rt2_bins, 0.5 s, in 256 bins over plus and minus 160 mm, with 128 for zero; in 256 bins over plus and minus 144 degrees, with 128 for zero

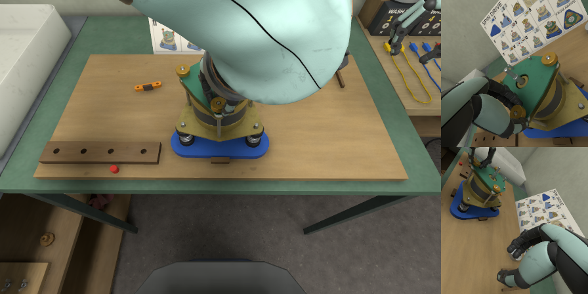R 495 -304 1024, 0 1 -100, 59 81 1, 29, tips 12 18 105, 20 60 105, 6 60 105. L 421 -3 984, 0 0 -100, -87 -49 0, 19, tips 13 -27 104, 20 -57 105, 5 -59 105. Base. Head 0 46. Camera 201 -2 1239, 49 0 -87, 0 -100 0

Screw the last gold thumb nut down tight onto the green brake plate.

0 128 128 128 128 128 128 163 128 128 128 128 128 128 128 128 128 127 128 129 128 128 72 249 129 123 126 128 130 127 128 130 127 128 128 128 128 128
